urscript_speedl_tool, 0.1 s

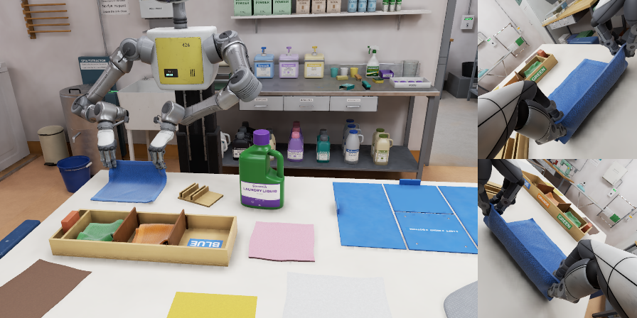R -558 663 1529, 0 100 0, 16 0 -99, 0, tips 17 40 136, 23 56 136, 6 54 137, -11 52 131. L -355 663 1500, 0 100 0, 42 0 91, 0, tips 17 -42 135, 26 -54 136, 7 -53 136, -11 -51 132. Base. Camera 746, -1 40 92, 100 4 0

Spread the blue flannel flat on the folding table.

speedl(in_tool([0.023, -0.046, 0.043, 0.00, 0.00, 0.00]), a=5) # right
rq_move(255) # right
set_thumb([0.000, 0.000, 0.000]) # right
set_index([0.000, 0.000, 0.000]) # right
set_middle([0.000, 0.000, 0.000]) # right
set_ring([0.000, 0.000, 0.000]) # right
speedl(in_tool([0.014, 0.049, 0.040, 0.00, 0.00, 0.00]), a=5) # left
rq_move(255) # left
set_thumb([0.000, 0.000, 0.000]) # left
set_index([0.000, 0.000, 0.000]) # left
set_middle([0.000, 0.000, 0.000]) # left
set_ring([0.000, 0.000, 0.000]) # left
set_base([0.000, 0.000, 0.00])
